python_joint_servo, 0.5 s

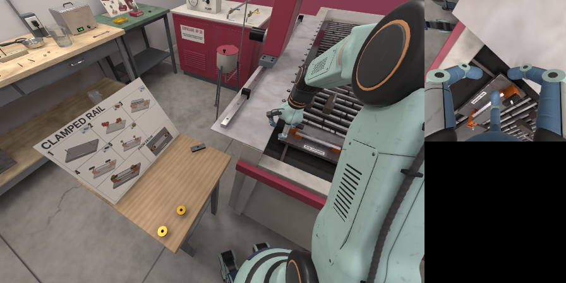R joints 24 20 102 8 48 -1, 448 -185 985, 7 3 -100, 89 -46 5, 47, tips 0 -32 133, 27 16 133, -27 16 133. Torso joints 269. Base. Head -12 52. Camera 47 194 1512, 60 -13 -79, -21 -98 0
arm.servo_j([0.413, 0.352, 1.783, 0.145, 0.832, -0.022])
arm.gripper.move(0.047)
arm.move_thumb(0.000, -0.032, 0.133)
arm.move_index(0.027, 0.016, 0.133)
arm.move_middle(-0.027, 0.016, 0.133)
torso.move(0.269)
base.move(0.000, 0.000, 0.000)
head.move(-0.209, 0.907)

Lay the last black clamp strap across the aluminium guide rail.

arm.servo_j([0.169, 0.227, 1.973, 0.082, 0.770, 0.038])
arm.move_index(0.026, 0.016, 0.133)
head.move(-0.209, 0.904)
